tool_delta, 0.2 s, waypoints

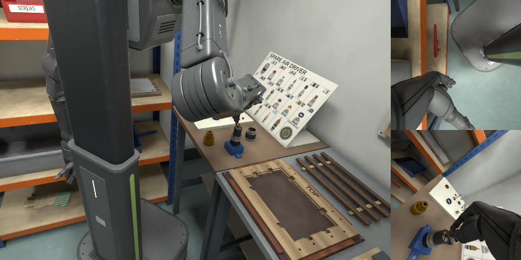R 185 432 744, 23 96 13, -21 -8 97, 0, tips 12 34 104, 14 44 106, 5 38 54, -8 35 48, -18 34 44. L -481 790 744, -36 58 -73, -12 -80 -58, 81, tips 13 10 103, 18 -89 104, 3 -90 105, -11 -90 102, -24 -88 86. Base. Camera 1375, 5 55 83, 100 -9 0

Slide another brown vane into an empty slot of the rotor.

R499500502498501502500t501506498i501492497m500500500r500499501l500500500 L500500500500500500500t500500500i500500500m500500500l500500500 B500500500
